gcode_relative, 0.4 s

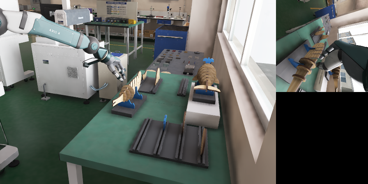R 152 787 173, 45 29 -85, -46 88 6, 7, tips 15 31 124, 16 63 125, 6 44 72. Base. Camera 942 138 541, -66 64 -40, 68 73 3

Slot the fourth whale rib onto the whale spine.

G91 G1 X-0.8 Y-0.8 Z21.1 A0.0 B0.0 C0.0 S7.6
M100 (middle) -0.4 -0.1 2.6
